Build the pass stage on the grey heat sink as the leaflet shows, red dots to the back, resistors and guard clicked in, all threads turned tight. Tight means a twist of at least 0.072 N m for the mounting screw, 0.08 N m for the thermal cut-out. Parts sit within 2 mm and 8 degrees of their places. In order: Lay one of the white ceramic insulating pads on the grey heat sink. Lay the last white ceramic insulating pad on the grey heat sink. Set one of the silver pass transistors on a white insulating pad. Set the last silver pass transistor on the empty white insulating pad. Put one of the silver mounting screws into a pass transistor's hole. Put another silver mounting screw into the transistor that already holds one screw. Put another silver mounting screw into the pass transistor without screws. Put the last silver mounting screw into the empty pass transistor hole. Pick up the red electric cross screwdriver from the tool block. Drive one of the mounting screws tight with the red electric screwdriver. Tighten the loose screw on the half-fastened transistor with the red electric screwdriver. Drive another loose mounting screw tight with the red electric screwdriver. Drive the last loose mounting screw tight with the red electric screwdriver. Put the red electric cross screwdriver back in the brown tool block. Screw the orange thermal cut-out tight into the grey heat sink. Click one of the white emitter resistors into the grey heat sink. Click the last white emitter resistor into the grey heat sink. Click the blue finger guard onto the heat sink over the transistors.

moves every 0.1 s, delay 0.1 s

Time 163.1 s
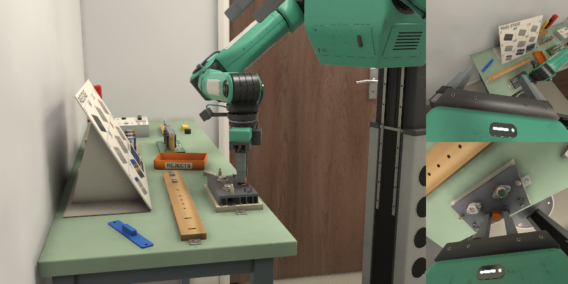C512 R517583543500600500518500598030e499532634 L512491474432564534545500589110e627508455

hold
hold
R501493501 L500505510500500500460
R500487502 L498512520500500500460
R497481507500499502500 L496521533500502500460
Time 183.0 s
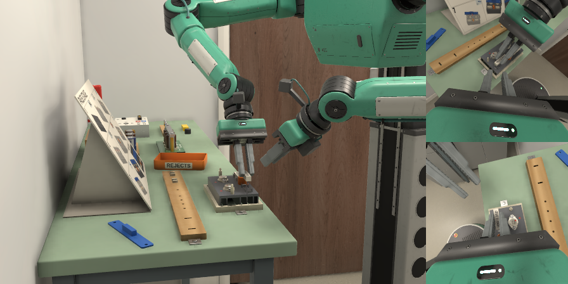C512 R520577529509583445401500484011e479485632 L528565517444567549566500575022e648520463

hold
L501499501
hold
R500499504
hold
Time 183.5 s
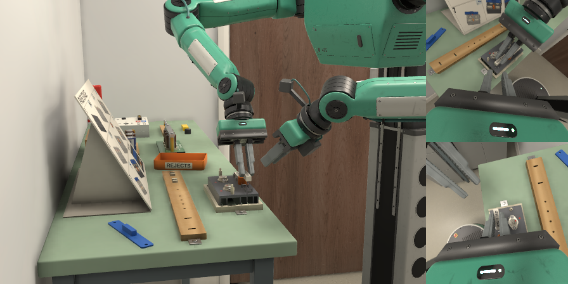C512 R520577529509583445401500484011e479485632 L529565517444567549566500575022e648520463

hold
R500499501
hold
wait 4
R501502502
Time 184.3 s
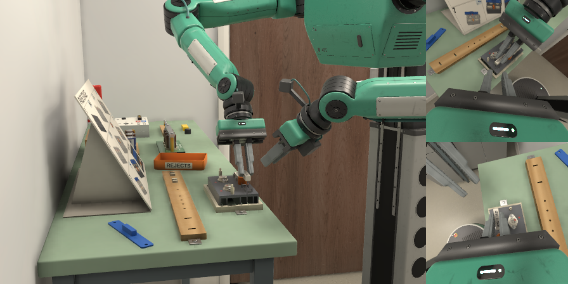C512 R520577530509583445401500484011e478485633 L529565517444567549566500575022e648520463

R502504503500499500500
R502507503
R502508503500499500500
R501508503
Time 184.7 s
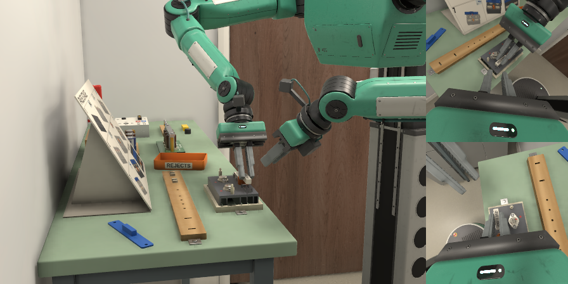C512 R520579530510583445402500483011e479486633 L529565517444567549566500575022e648520463

R501506503
R501505502
R501504501
R500504501
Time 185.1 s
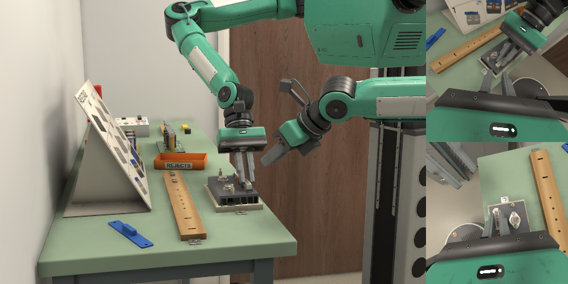C512 R520582531510583445402500482011e479489633 L529565517444567549566500575022e648520463

R500505502
R500505502
R500506502e501500496
hold
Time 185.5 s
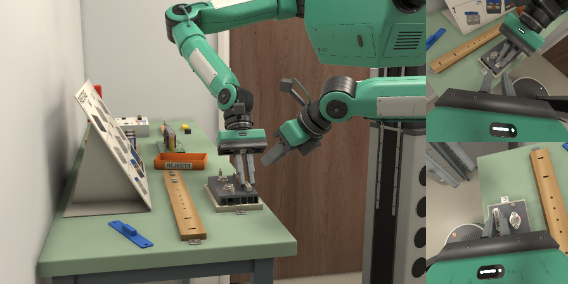C512 R520584531510582444402500482011e479490633 L529565517444567549566500575022e648520463

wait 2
R500501502
R500499502
hold
R501498502
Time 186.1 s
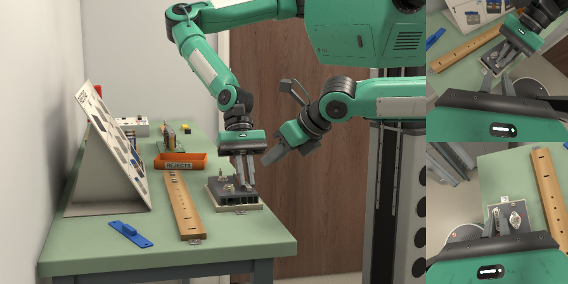C512 R520584531510583445402500482011e479490633 L529565517444567549566500575022e648521463

hold
hold
R500499502
R500500502500500500511
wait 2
R501500501
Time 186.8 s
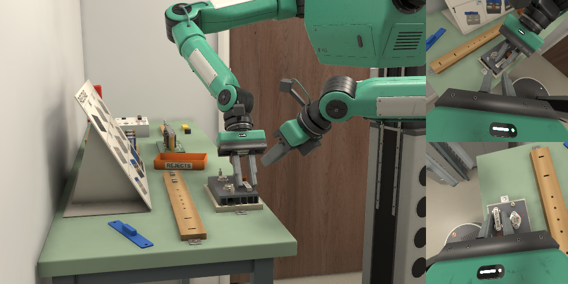C512 R520584531510583445402500482022e479490633 L529565517444567549566500575022e648520463

hold
hold
hold
R501493502 L503499495500498500500
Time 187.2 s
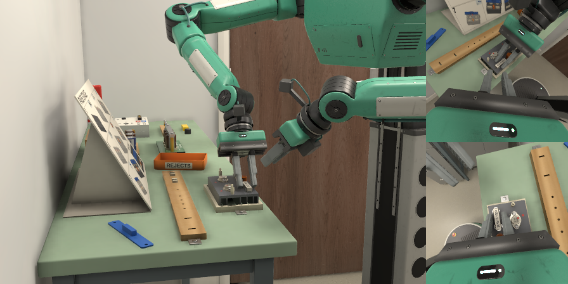C512 R520584531510583445402500482022e479490633 L529565517444567549566500575022e648520463

R500487501500500500540 L507499488500496500500
R495483497499502500540 L512499478499492500500
R489483492498506500540 L515499470499490500500
R480485486497511500519e500502501 L515499470500490500500
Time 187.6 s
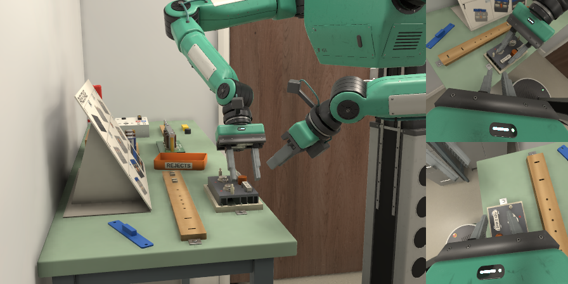C512 R518578529508582443401500486063e479488634 L533565508440567543558500582022e655514461

R473489481496515500500e502509500 L513499473500491500500
R469492478495517500500e504516498 L509500481500494500500
R468495478495518500500e505519497 L506500489
R468497478495518501500e507521494 L503499496
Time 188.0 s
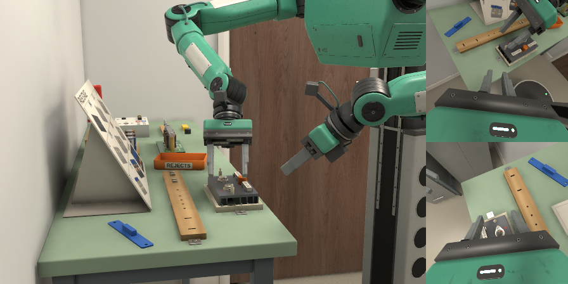C512 R505575520494579438401500510064e480493634 L537565499436567537550500586022e660507459

R468497478495518501500e508520492
R468498479495518501500e509519489
R468498479495518502500e510517486
R468498479496517502500
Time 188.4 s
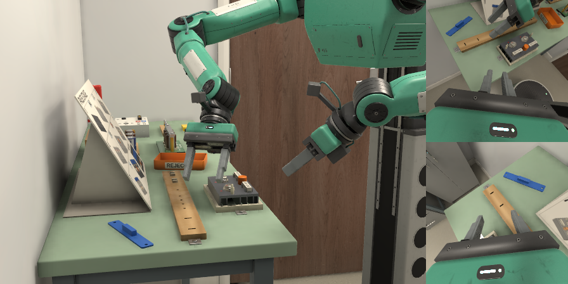C512 R493575511479575437406501533064e482499631 L537565498436567537550500586022e661506459

R468498479496517502500
R468499479496518503500
R468500480496518504500
R469501480496518504500e519511472
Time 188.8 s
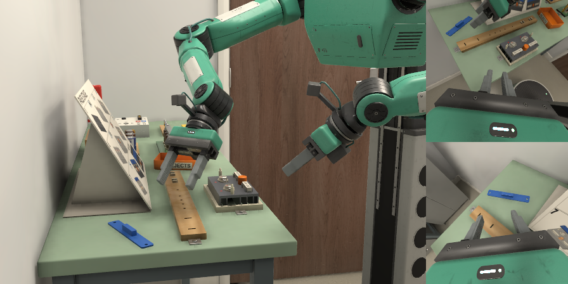C512 R479574501460570441417500556064e487506623 L537565498436567537550500586022e661506459

R469502480496518503500e521508468
R469504480496517503500e524505464
R470507482497517504500e527499459
R475511485498513504500e528495459
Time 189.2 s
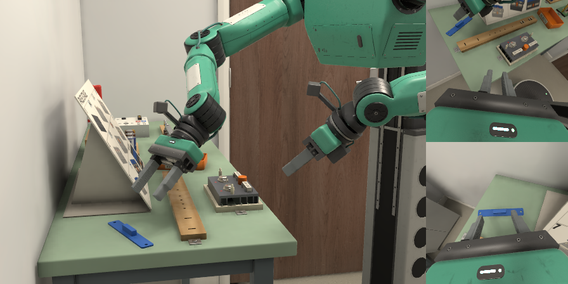C512 R465577493443565450434501575064e495509611 L537565498436567537550500586022e661506459

R481513487498508503500e529499465
R488512493
R496509499
R500504502500500500500
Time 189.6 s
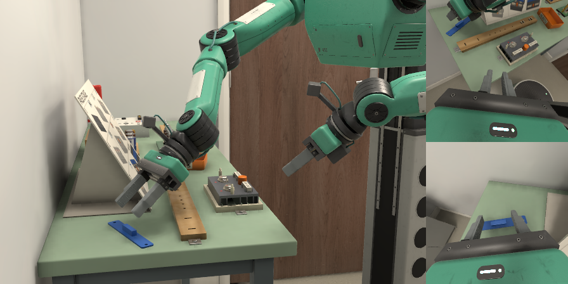C512 R457582488436563455442500582064e505509597 L537565498436567537550500586022e661506459

hold
hold
R501499501
hold
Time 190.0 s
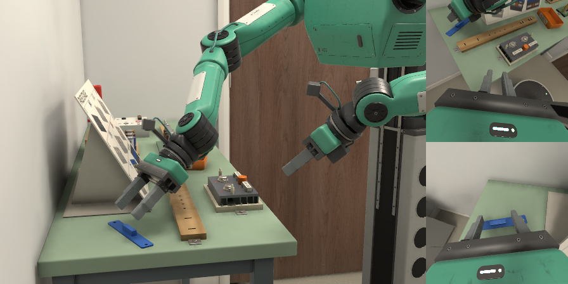C512 R457583488436563455443500582064e507510597 L537565498436567537550500586022e661506459

hold
hold
L500499503
hold
hold
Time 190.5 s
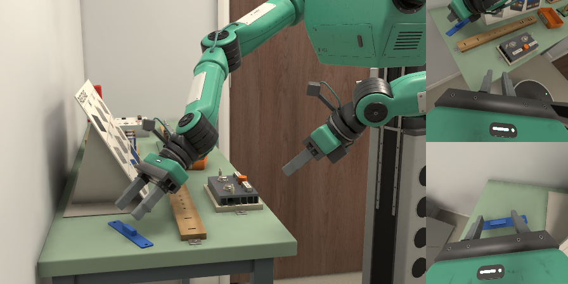C512 R457583488437563455442500582064e507510596 L537565499436567537550500586022e661506459

L501499502
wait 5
R501504501
R501509500e512504489
R501513499e517504486
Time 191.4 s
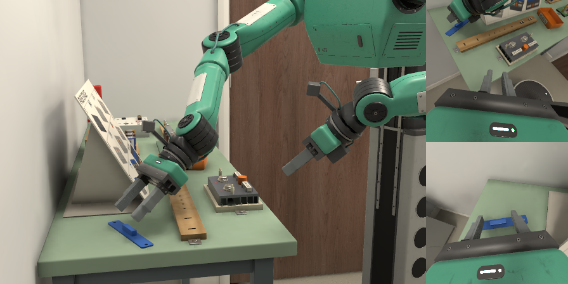C512 R457586487437563455442500582064e509511595 L537565499436567537550500586022e661506459

R500512499e519506486
R501511500e517508490
R500508502 L500499502
hold
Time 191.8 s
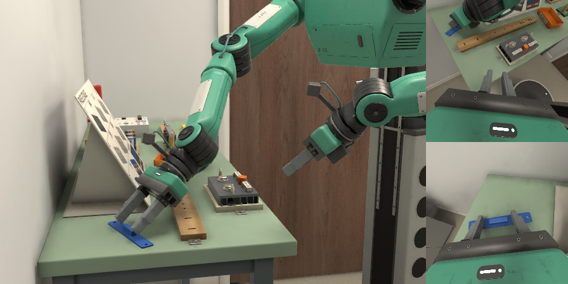C512 R457591486437563455442500582064e513512592 L537565499436567537550500586022e661506459

R501500503
hold
hold
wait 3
R501497503
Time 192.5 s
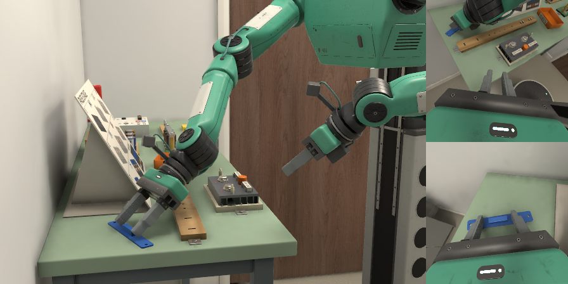C512 R457592486437563455442500582064e514513591 L537565499436567537550500586022e660507459

hold
hold
hold
R501498502500500500460
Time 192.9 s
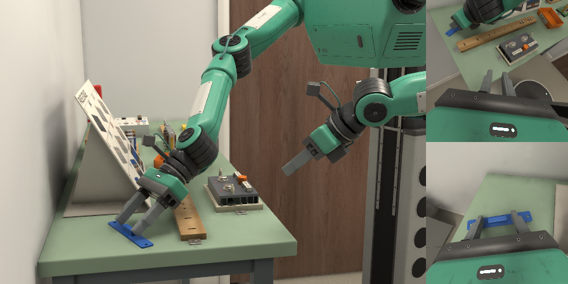C512 R457591487437563455442500582064e513513592 L537565499436567537550500586022e660507459

R501498502500500500460
R501498502500500500460
R501499502500500500490
R501499502499500500490
R501498502499500500490
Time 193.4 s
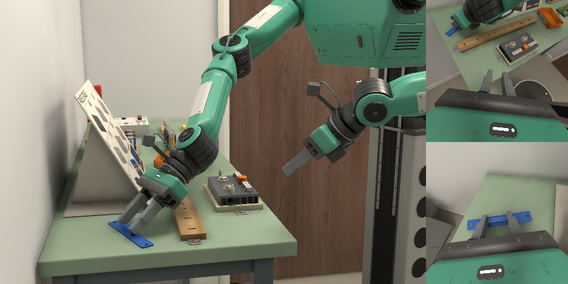C512 R457591487437563455442500582043e514513591 L537565499436567537550500586022e660507459

R501499502500500500500
hold
hold
hold
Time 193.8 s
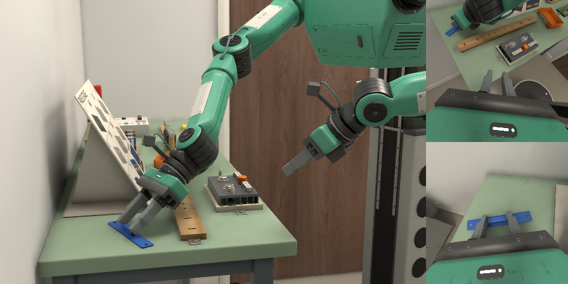C512 R457591487436563455442500582043e514513591 L537565499436567537550500586022e660507459

hold
R501494502
R502487503
R505479505500501500500
R512474508500503500500
R524472515500506500500
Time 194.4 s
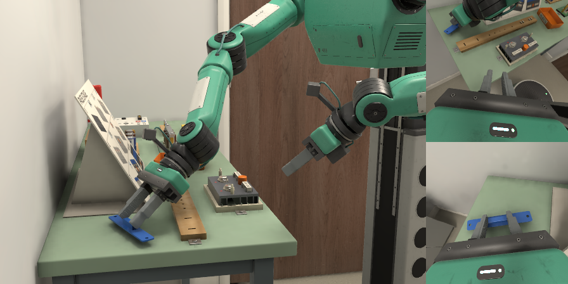C512 R458587487436563456443500582043e509510594 L537565499436567537550500586022e660507459

R536474521500508500500e480484513
R544480525500509500500e486480506
R546485528500509500500e491483502
R544488531500509500500e493491504
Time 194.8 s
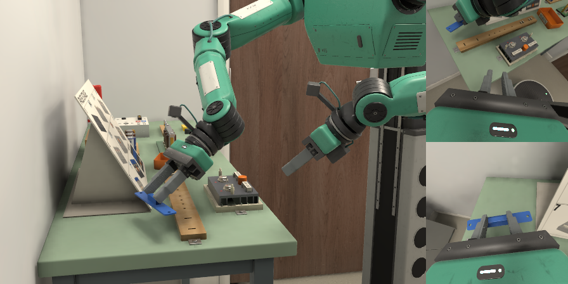C512 R472577495432563462452500587043e500502600 L537565499436567537550500586022e661507459

R541489535500510500500e494497506
R537489539501510500500e494491504
R535489543501509500500e493485502
R530489547501509500500e491489507
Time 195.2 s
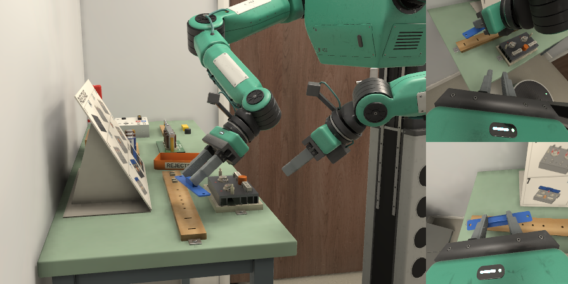C512 R489572509428563471464501593043e496498603 L537565499436567537550500586022e660507459

R526490549500510500500e491494510
R523492550500510500500e493489506
R521497550501509500500e494491505
R518506541501507500500e497502505
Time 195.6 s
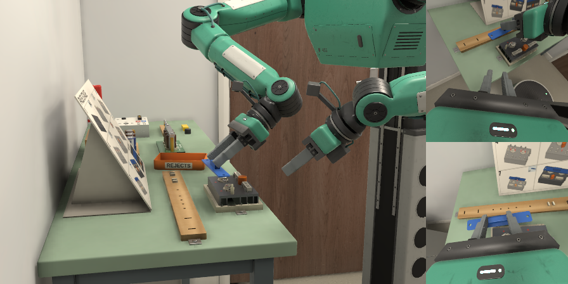C512 R501568529424563481476501597043e492493606 L537565499436567537550500586022e660507459

R512513528
R506514516
R502511506500501500500
R501506502
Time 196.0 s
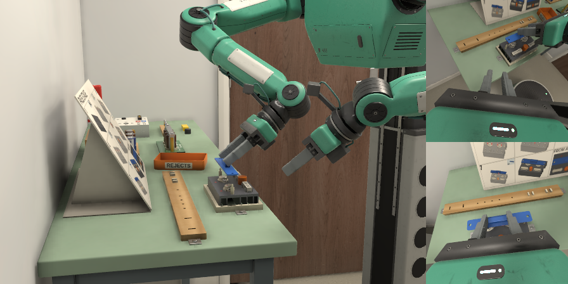C512 R506571541423563486482500598043e491495609 L537565499436567537550500586022e660507459

R501502501
hold
hold
hold
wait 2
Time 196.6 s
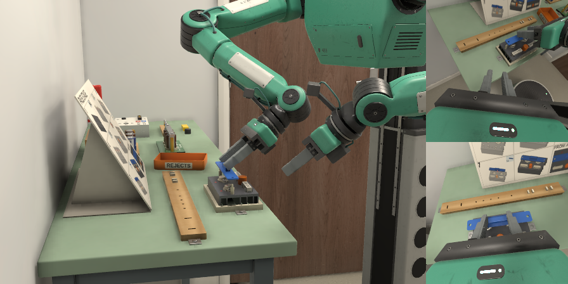C512 R506573541423563486482500598043e491496608 L537565499436567537550500586022e660507459

R500500501
hold
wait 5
R500501501
R500504500
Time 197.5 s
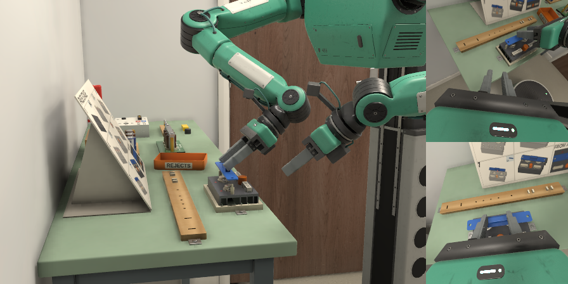C512 R506574541423563486482500598043e491496608 L537565499436567537550500586022e660507459

R500506500
R500506501
R500505501
R500504501
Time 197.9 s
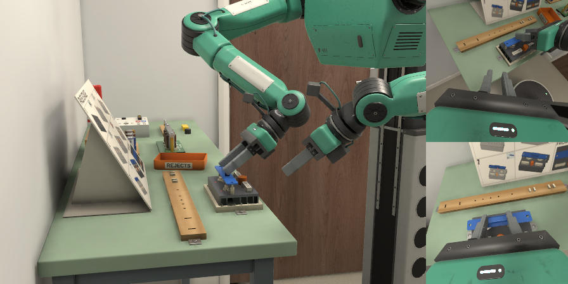C512 R506576541423563486482500598043e492498608 L537565499436567537550500586022e660507459

R501504501
R500504502
R500504501
R500506502
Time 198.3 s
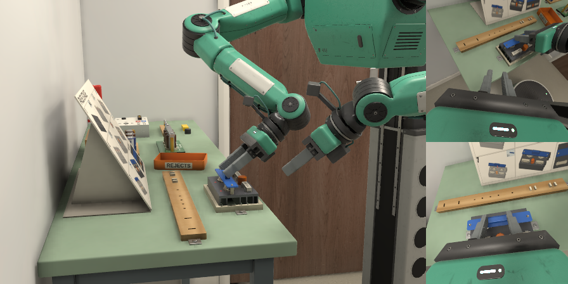C512 R506578541423563486482500598043e493499608 L537565499436567537550500586022e660507459

R500507502
R500508502
R500508502
hold
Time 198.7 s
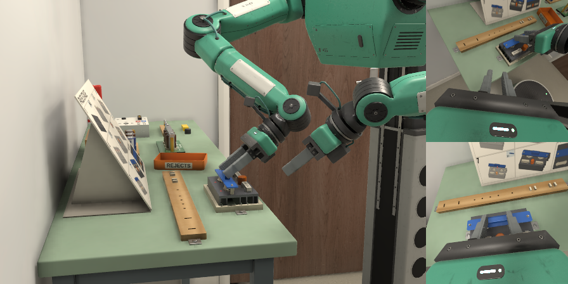C512 R506578541422562486483500598043e493499608 L537565499436567537550500586022e660507459

hold
R500506501
R500504501
R500502501
R500500501
R500499501
R500498501
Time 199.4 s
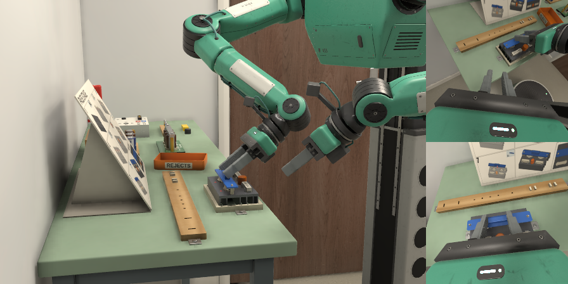C512 R506578541423562486483500598043e493499608 L537565499436567537550500586022e660507459

hold
hold
R501499501
R501500501500500500511
hold
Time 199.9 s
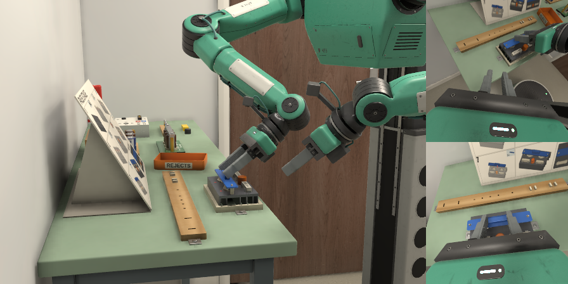C512 R506578541423563486482500598043e493499608 L537565499436567537550500586022e660507459

hold
hold
hold
R500500502
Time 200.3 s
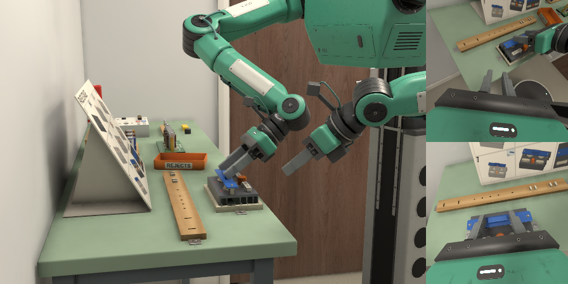C512 R506578541423563486482500598054e493499608 L537565499436567537550500586022e660507459

hold
hold
hold
R501492501
R502485502
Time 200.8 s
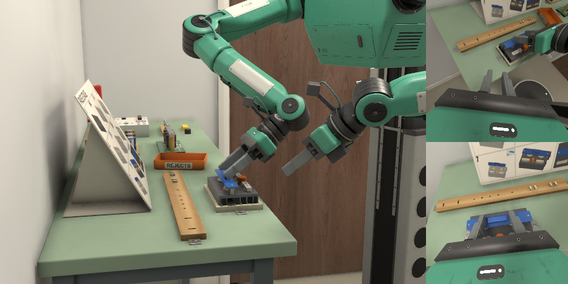C512 R506579541423563486482500598054e493499608 L537565499436567537550500586022e660507459

R506477504
R512472507500500499500e496474494
R521466511e498467489
R528461514500500498500e501462486
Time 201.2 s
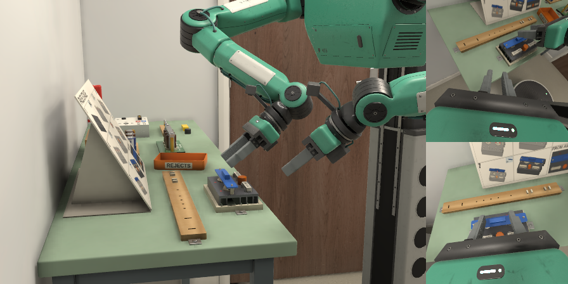C512 R509570542424563486482500598054e491493608 L537565499436567537550500586022e660507459

R531460516e503464486
R531460516501500498500e506464485
R528465515e507467486
R523470513e507476489
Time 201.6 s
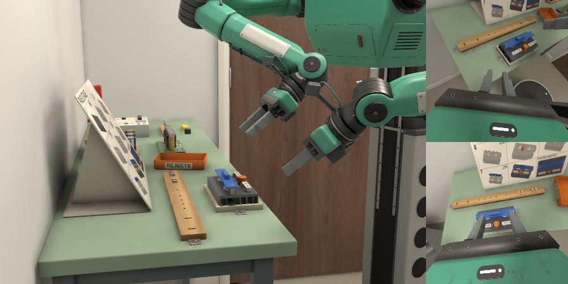C512 R521554548426565486482500598054e492478602 L537565499436567537550500586022e660507459

R517479509500500499500
R511486507
R505493504
hold
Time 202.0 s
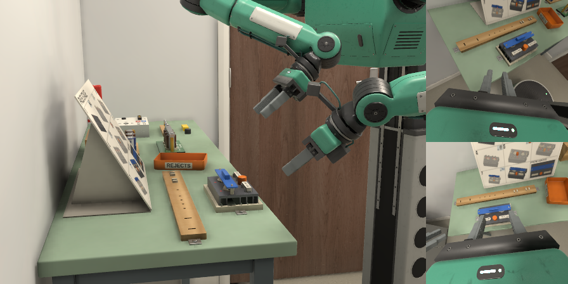C512 R528544552426566486481500598054e493471599 L537565499436567537550500586022e660507459

hold
hold
hold
hold
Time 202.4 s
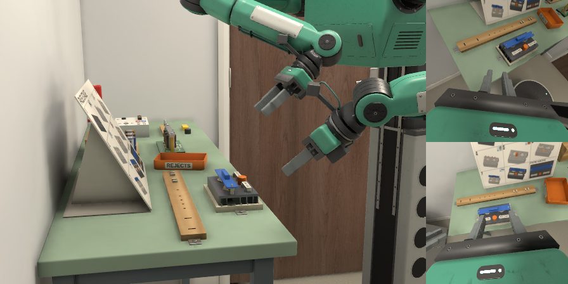C512 R528544552426566486482500598054e494471599 L537565499436567537550500586022e660507459

hold
hold
hold
hold
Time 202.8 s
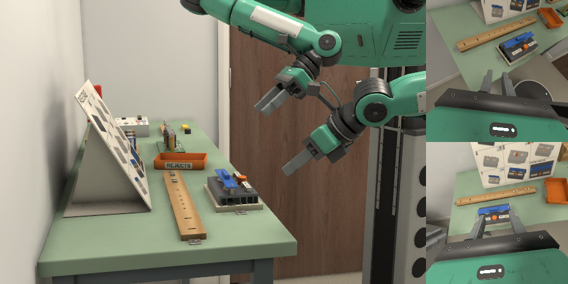C512 R528544552426566486482500598054e494471599 L537565499436567537550500586022e660507459

hold
hold
hold
hold
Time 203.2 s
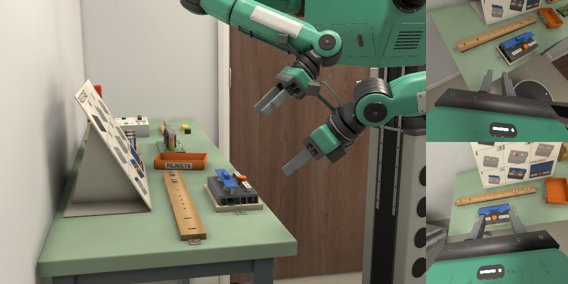C512 R528544552426566486482500598054e494471599 L537565499436567537550500586022e660507459

done
